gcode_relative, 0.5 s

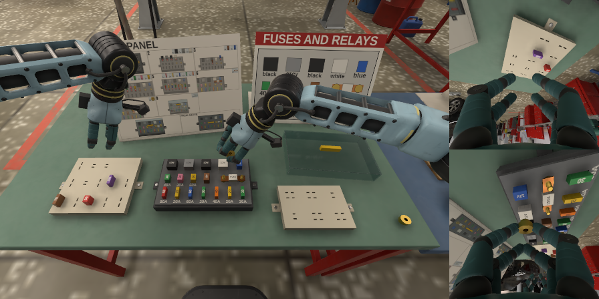R 468 -3 113, 10 49 -87, -98 19 0, 17, tips 19 -14 130, 19 19 132, -19 4 127, -19 -6 127. L 468 313 160, -18 47 -87, -94 -35 0, 25, tips 19 20 131, 19 -21 131, -19 -21 131, -19 20 131. Base. Head 0 52. Camera 130 0 543, 62 0 -78, 0 -100 0

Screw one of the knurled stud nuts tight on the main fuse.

T1 G91 G1 X-30.7 Y8.3 Z-8.6 A-0.1 B0.0 C37.0 S1.2
T1 M100 (thumb) 0.1 -0.5 1.0
T1 M100 (middle) 0.0 1.0 1.0
T1 M100 (ring) 0.0 -0.5 1.0
T2 G91 G1 X0.0 Y0.0 Z0.0 A0.0 B0.0 C0.0 S24.5
